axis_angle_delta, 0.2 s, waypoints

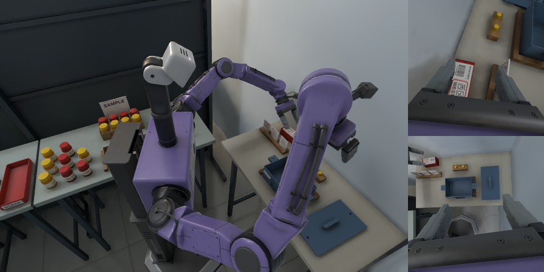R 485 -163 533, 44 28 -85, 53 -85 0, 94. L 639 356 127, 39 -63 -67, -85 -53 0, 73. Base. Camera 202 -537 934, -3 71 -70, 100 1 -3

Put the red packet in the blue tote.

right position: 0.0 0.0 0.0
left position: 2.1 1.0 -3.6; rotation: 0.07 -0.26 0.96 0.6
